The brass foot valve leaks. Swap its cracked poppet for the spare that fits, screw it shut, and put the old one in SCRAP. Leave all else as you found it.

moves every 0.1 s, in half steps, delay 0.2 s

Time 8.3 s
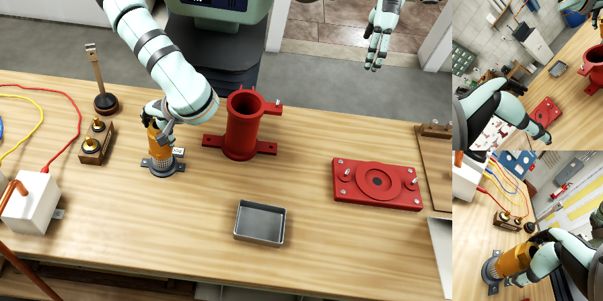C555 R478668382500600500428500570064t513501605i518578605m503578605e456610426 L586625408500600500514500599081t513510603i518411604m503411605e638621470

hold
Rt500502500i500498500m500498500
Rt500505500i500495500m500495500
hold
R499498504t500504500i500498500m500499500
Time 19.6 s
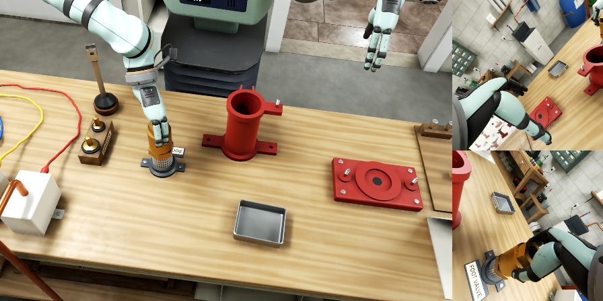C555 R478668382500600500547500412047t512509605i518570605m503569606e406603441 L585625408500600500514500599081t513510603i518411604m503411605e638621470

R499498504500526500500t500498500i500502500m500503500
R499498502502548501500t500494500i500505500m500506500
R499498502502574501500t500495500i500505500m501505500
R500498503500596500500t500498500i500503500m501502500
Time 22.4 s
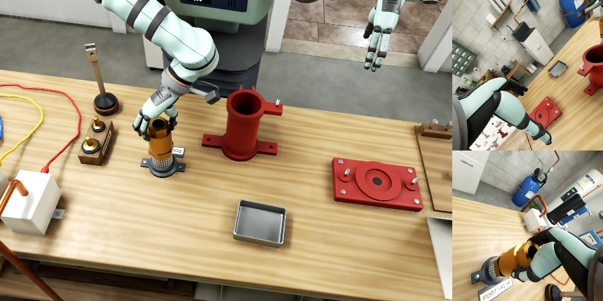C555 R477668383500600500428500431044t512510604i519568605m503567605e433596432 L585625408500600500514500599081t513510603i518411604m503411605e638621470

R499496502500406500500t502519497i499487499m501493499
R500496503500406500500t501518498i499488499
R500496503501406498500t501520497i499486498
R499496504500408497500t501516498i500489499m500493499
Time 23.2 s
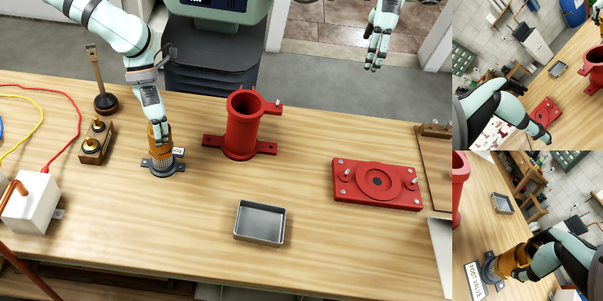C555 R477668382500600500543500410047t513509605i518569606m503568606e405603441 L585625408500600500514500599081t513510603i518411604m503411605e638621470

R500498503t500498500i500502500m500502500
Rt500494500i500505500m500506500
R497498503500504500500t500496500i500504500m501504500
R497498503500522500500t500498500i500501500
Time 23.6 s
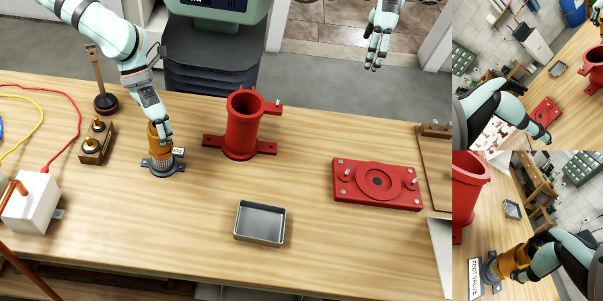C555 R478667383500600500551500414052t513507605i518572606m503570606e405603441 L586625408500600500514500599081t513510603i518411604m503411605e638621470

R497498503500546500500t500501500
R500498503500574500500
R500498503500598500500
R500496500499608502500
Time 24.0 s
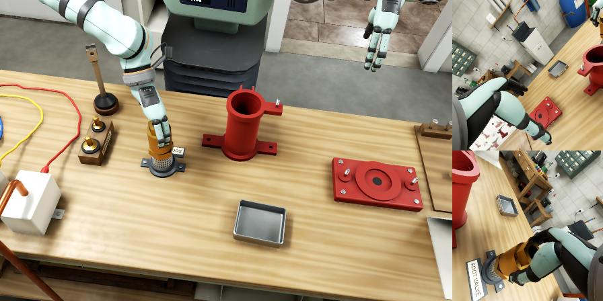C555 R477668383500600501529501404057t513504605i518574606m504574606e409601439 L585625408500600500514500599081t513510603i518411604m503411605e638621470

R499496502499610502500
R499494502499610502500
R499496502500610503500
R499496504502610501500
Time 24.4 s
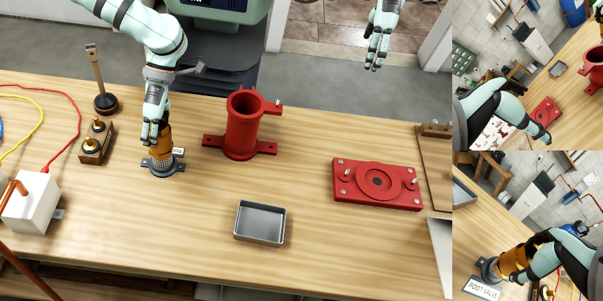C555 R477668382501600500442501419057t513505605i518574606m504574606e428596433 L586625408500600500514500599081t513510603i518411604m503411605e638621470

R499496504502610501500
R499498504502608501500
R500498503499608502500
R499498502499608502500
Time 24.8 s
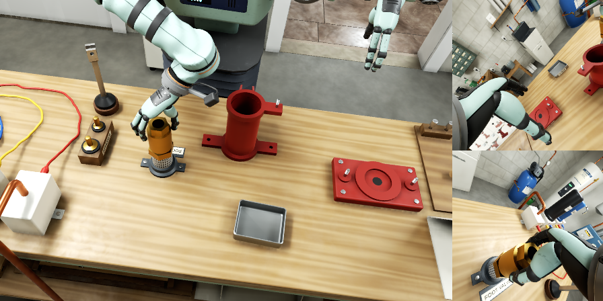C555 R477668383501600501401501488057t513505605i518574606m504574606e445599429 L586625408500600500514500599081t513510603i518411604m503411605e638621470

R497498503500602500500t500502500i500499500m500497500
R499496504500582500500t500507500i500493500m500495500
R499496504500556500500t500510500i500490500m500495500
R497498503500514500500t500504500i500497500m500494500
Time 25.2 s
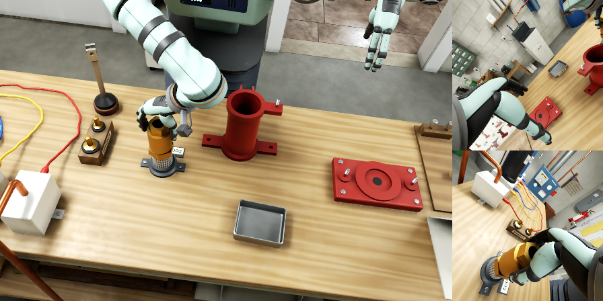C555 R478668382500600500416500554055t513506605i518573606m504572606e455606427 L586625408500600500514500599081t513510603i518411604m503411605e638621470

R497498503500474500500t500499500i500501500m500499500e494500500
R497498503500440500500t501512499i499493499m500496499
R497498503500416500500t502525495i499483497m500492497
R497496503498406499500t502534491i499478496m500489497
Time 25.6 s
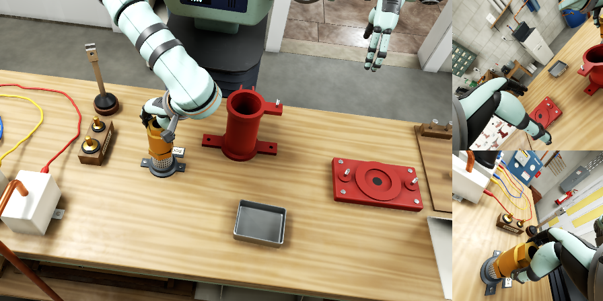C555 R478668383500600500416500555049t513508605i518570606m504569606e454606427 L586625408500600500514500599081t513510603i518411604m503411605e638621470

R497496503498404499500
R497496503500404500500t502534490i500476495m501487497e447478509
R496496502500404500500
R497496500500406500500t501532491i500477495
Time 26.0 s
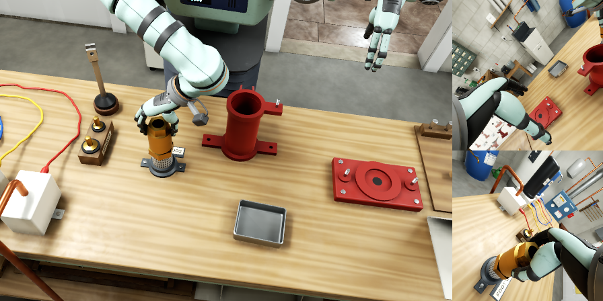C555 R478668383500600500401500487044t513511605i517569605m503568605e444598429 L586625408500600500514500599081t513510603i518411604m503411605e638621470

R499496502500406500500t501529493i499480496m500489498
R499496502501406498500t501526494i499483497m500490498
R499496502501406498500t501523495i499485497m500491498
R497496503501406498500t501520496i499486498m501492498
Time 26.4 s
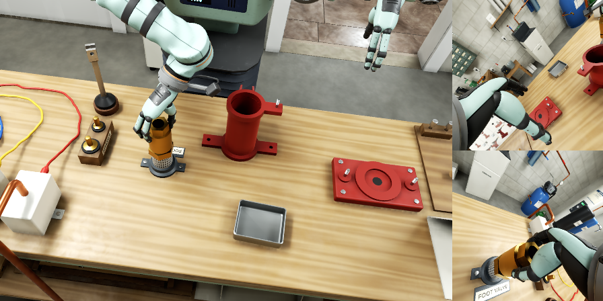C555 R478668383500600500435500424044t512511605i518568605m503567605e429596433 L585625408500600500514500599081t513510603i518411604m503411605e638621470

R497496503500406500500t501519497i499488498m501493499
R497496503500406497500i499487498
R499496504500410497500t500516498i500489499m500494499
R497496503501424498500t500505500i500496500m500498500
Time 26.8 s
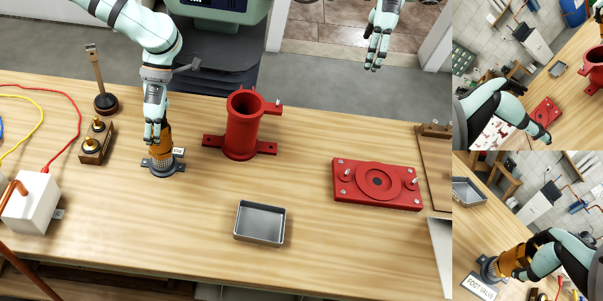C555 R478668383499600500501500400045t512510605i518568605m503568605e412599439 L586625408500600500514500599081t513510603i518411604m503411605e638621470

R499496502501444498500t500499500i501500500m500500499
Rt500499500i500501500m500501500
R499496502501500498500t500498500i500501500m500501500
R497496503500526500500t500498500i500502500m500502500
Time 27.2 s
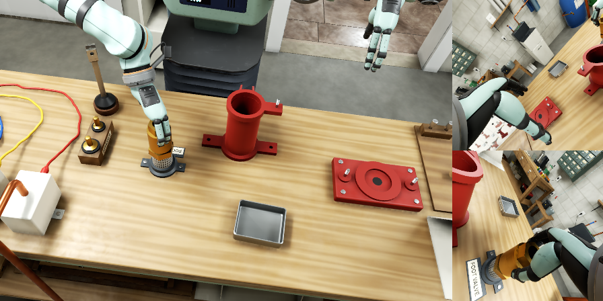C555 R478667383500600500549500413048t512509605i518570605m503569605e405602441 L586625408500600500514500599081t513510603i518411604m503411605e638621470

R497498503500548500500t500494500i500505500m500505500
R499498502500574500500t500496500i500506500
R499498502500596500500i500503500m501502500
R499498502500608500500t501500500i500499500
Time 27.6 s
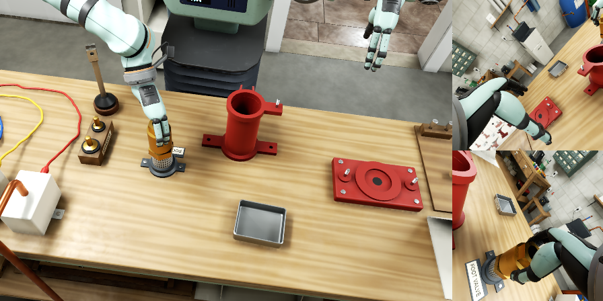C555 R477667383500600500526500403056t512505605i518574605m503573606e410600439 L586625408500600500514500599081t513510603i518411604m503411605e638621470

R502496501499610502500
R500496503500608503500t500501500
R497496503502608501500
R497498503502610501500
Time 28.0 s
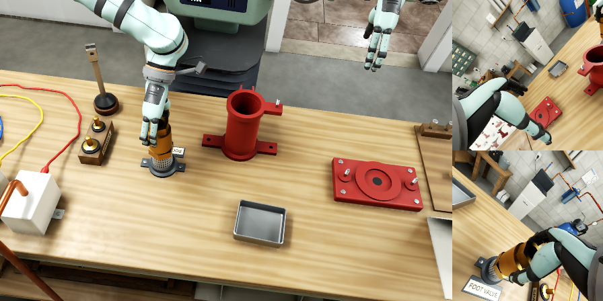C555 R478667382501600500449500414057t513504605i518574605m504574606e428596433 L586625408500600500514500599081t513510603i518411604m503411605e638621470

R499498504499610502500
R499498504499608502500e572534481
R500496503502606501500
R499498502502606501500
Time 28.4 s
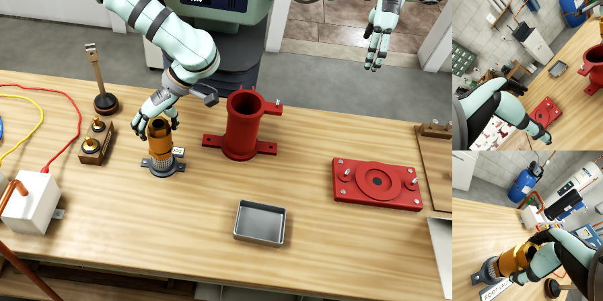C555 R477667383500600500402500479057t513505605i518574605m504574606e445599429 L586625408500600500514500599081t513510603i518411604m503411605e638621470

R497498503500602500500t500502500i500498500m500497500
R499496504500584500500t500507500i500492500m500495500
R499498504500556500500t500510500i500490500m500495500
R497498503500514500500t500504500i500496500m500495500
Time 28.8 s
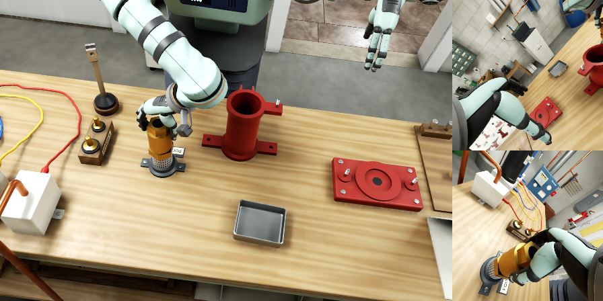C555 R478667383500600501416500554054t513506605i518573605m504572606e455607427 L586625408500600500514500599081t513510603i518411604m503411605e638621470

R497496503500474500500t501498500i499501500m500495500
R497496503497438500500t502511499i499492499m500496499
R497498503498414499500t502525495i499483497m500493498
R497498503500406500500t502534491i500477495m500489497e461474506
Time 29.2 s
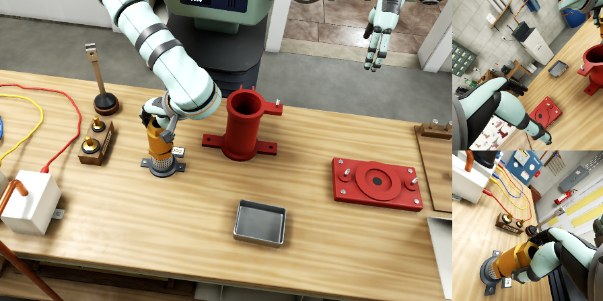C555 R478667383500600501416500555049t513508605i518570606m503568606e454605427 L586625408500600500514500599081t513510603i518411604m503411605e638621470

R499496502500406500500
R497496500500406500500t502534490i499476494m501486496
R496496502500404500500i499476495m501486497
R497496503501406498500t503531491i499478495m501488497
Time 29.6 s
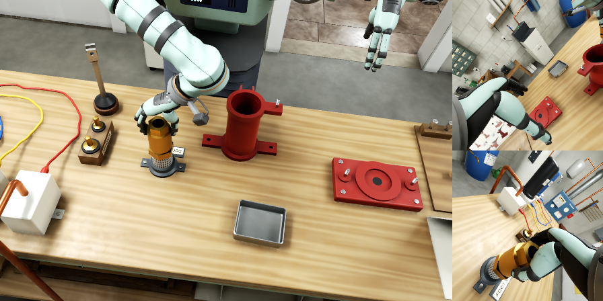C555 R478667383500600500402500478044t512511605i518568605m503567605e444598429 L586625408500600500514500599081t513510603i518411604m503411605e638621470

R499496502500406497500t502528493i500481496m501489497
R499496502498406499500t501524495i499483497m501490498
R499496502500406500500t501522496i499485498m501492498e418512518
R500496503501406498500t501520496i499486498
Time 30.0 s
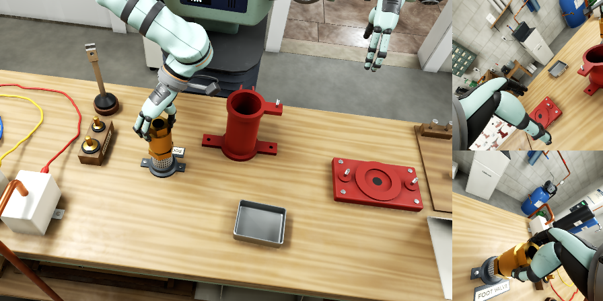C555 R477667383500600500434500424044t513510604i518568605m503567605e429595433 L585625408500600500514500599081t513510603i518411604m503411605e638621470

R499496504501406498500t501519497i500487498
R499496504500406500500
R500496503498408499500t500515498i500489499m500493499
R500496503500424497500t500505500i500496500m500498500
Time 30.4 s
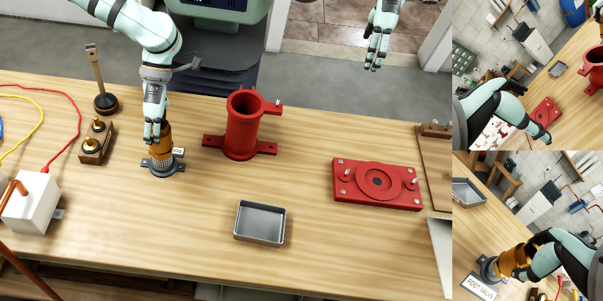C555 R477667383499600500501500400045t513510604i518568605m503567605e412599438 L585625408500600500514500599081t513510603i518411604m503411605e638621470

R497496503501444498500t501500500i500501500m500501500
R497496503501470498500t501499500i500501500m500501500
R500496503501490498500t500498500i499501500m500502500
Rt500498500i500502500m500502500
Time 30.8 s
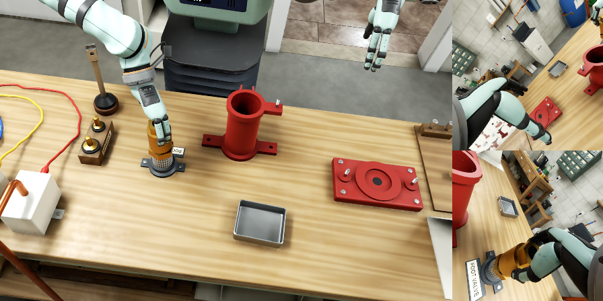C555 R477667383500600500550500413048t513509604i518570605m503569605e405603441 L585625408500600500514500599081t513510603i518411604m503411605e638621470

Rt500494500i500505500m500505500
Rt500496500m501505500
R499498502500504500500t500498500i500502500m501502500
R497498503500522500500i500499500
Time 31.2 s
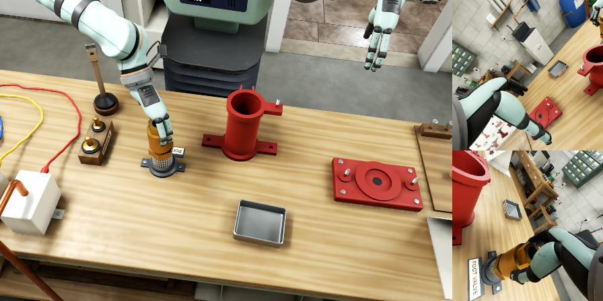C555 R478667383500600500551500414056t513505604i518574605m503573606e405603441 L586625408500600500514500599081t513510603i518411604m503411605e638621470

R497498503500546500500t500501500
R499498502500574500500
R500498503500598500500
R500496503499608502500
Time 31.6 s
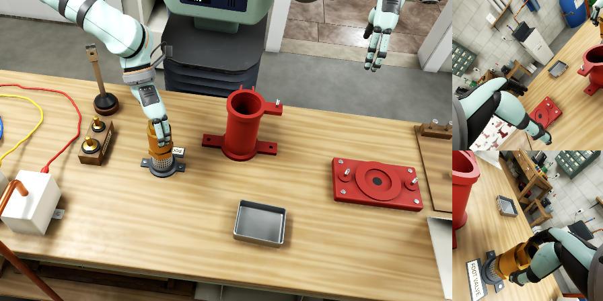C555 R477667383500600501529501404057t513505604i518574605m504574606e409601439 L585625408500600500514500599081t513510603i518411604m503411605e638621470

R499496502500610503500
R499496502500610503500
R499496502499610502500
R497496503499610502500
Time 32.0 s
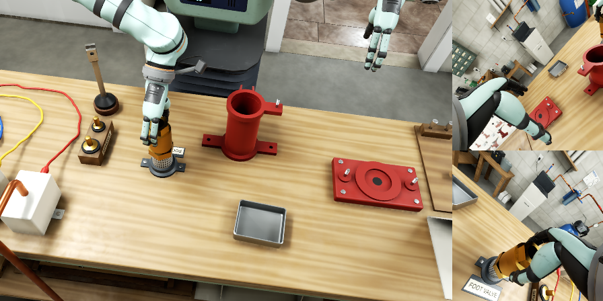C555 R478667383501600501451501413056t513505604i518574605m504574606e428596433 L586625408500600500514500599081t513510603i518411604m503411605e638621470

R499498504502610501500
R499498504502608501500
R500496503499608502500
R500496503499608502500
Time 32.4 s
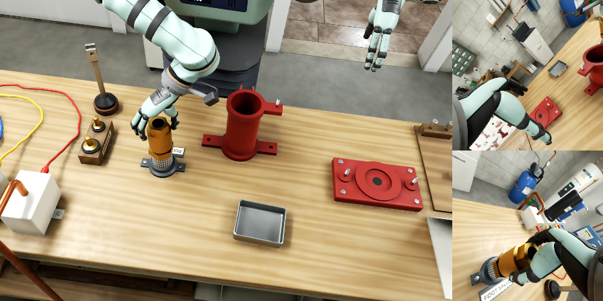C555 R477667383501600500402501478056t513505604i518574605m504574606e445599429 L586625408500600500514500599081t513510603i518411604m503411605e638621470

R499498504500604500500t500503500i500497500m500497500
R497498503500584500500t500505500i500495500m500495500
R497498503500556500500t500505500i500495500m500495500
R497498503500514500500t500505500i500495500m500495500
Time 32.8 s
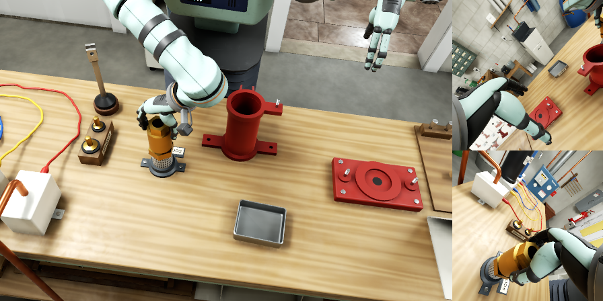C555 R478667383500600500416500554054t513506604i518572605m504572606e456606427 L586625408500600500514500599081t513510603i518411604m503411605e638621470

R497496503500474500500t500499500i500501500m500495500
R497496503500438500500t501512499i500492499m500496499e482484503
R497496503498414499500t502525496i500484498m500493498
R497498503498406499500t502535491i499478496m500489497
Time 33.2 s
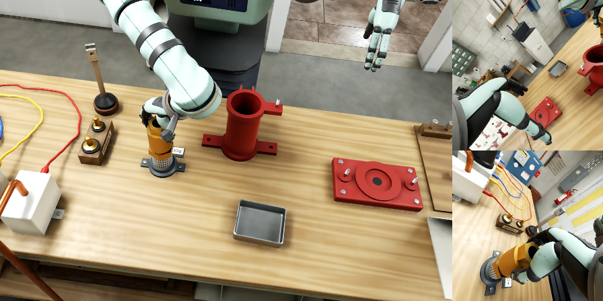C555 R478667383500600500416500555049t513508604i518570605m503568606e454605427 L586625408500600500514500599081t513510603i518411604m503411605e638621470

R497496503500404500500
R499496502500404500500t502535490i499477495m501487497
R497496503500406500500
R497496503501406498500t503533491m501488497e437488511
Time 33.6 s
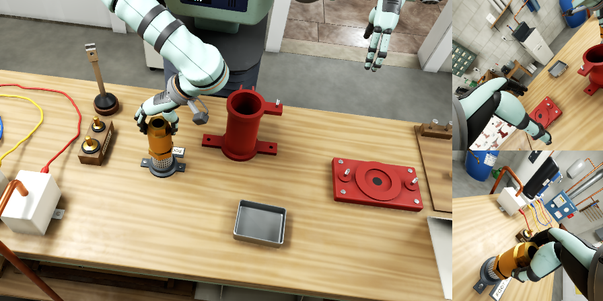C555 R478667383500600500403500478044t513511604i517568605m503567605e444597430 L586625408500600500514500599081t513510603i518411604m503411605e638621470

R499496502501406498500t502530492i499480496m501489497
R499496502500406500500t502526494i499482497m501490498
R499496502500406500500t501524495i500484497m501491498
R499498502501406498500t501522496i500485498m501492498
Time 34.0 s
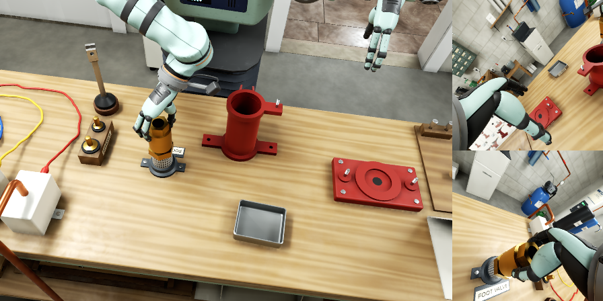C555 R478667383500600500435500424044t512511605i518568605m503567605e429595433 L585625408500600500514500599081t513510603i518411604m503411605e638621470

R497498503500406497500t501520496i499486498
R497498503500406497500i499486498
R500496503501410498500t501515498i499489499m500494499
R500496503500424500500t500505500i500496500m500498500
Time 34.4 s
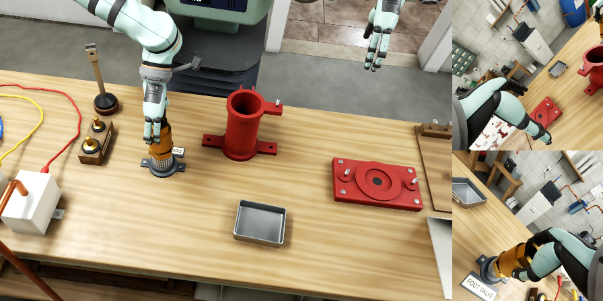C555 R477667383500600500501500400045t512511604i518569605m503568605e412598439 L586625408500600500514500599081t513510603i518411604m503411605e638621470

R499496502498444499500t500499500i501500500m501500500
R499496502500472497500t500499500i501501500m500501500
R500498503501500498500t500499500i500502500m500502500
R499498504502526501500t500498500i500502500m500502500
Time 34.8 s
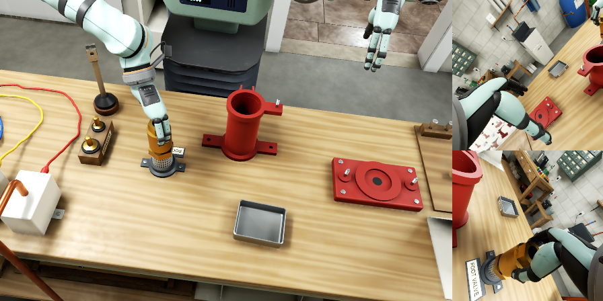C555 R477667382500600499549500413048t512509605i518570605m503569605e405602442 L586625408500600500514500599081t513510603i518411604m503411605e638621470

R497498503500548500500t500494500i500505500m500506500
R499498502500574500500t500495500m500506500
R500498503500596500500t500498500i499502500m500503500
R499496502499606502500i499499500m500499500
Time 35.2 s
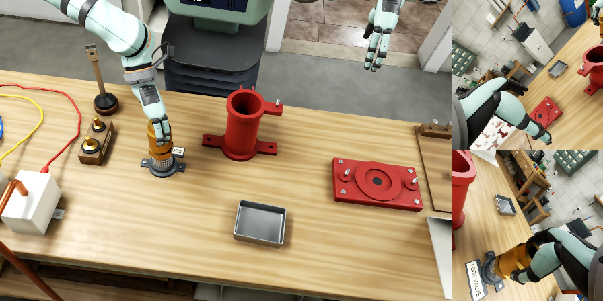C555 R477667383500600500526500403056t512505605i518574605m503573606e410599439 L586625408500600500514500599081t513510603i518411604m503411605e638621470

R499496502499608502500t501501500
R499496502502610501500
R499496502502610501500
R499498504500608503500
